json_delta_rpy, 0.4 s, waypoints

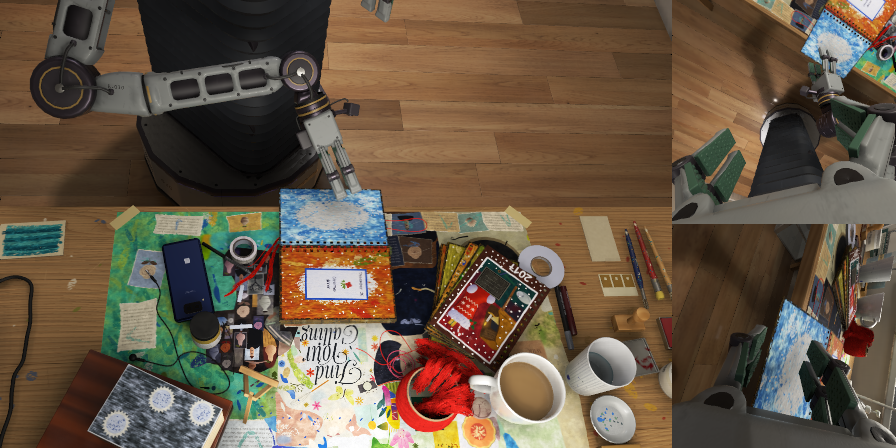R 570 -245 20, 75 -17 -64, 50 -50 71, 55. L 500 -90 344, 0 0 -100, 0 -100 0, 112. Camera 890 -808 1028, -24 42 -88, 75 66 11

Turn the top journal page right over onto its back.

{"right": {"position": {"x": -12.4, "y": 12.1, "z": 5.0}, "rotation": {"roll": 0.1, "pitch": 0.1, "yaw": 0.0}}, "left": {"position": {"x": 0.0, "y": 0.1, "z": 0.0}, "rotation": {"roll": -0.1, "pitch": -0.1, "yaw": 0.0}}}
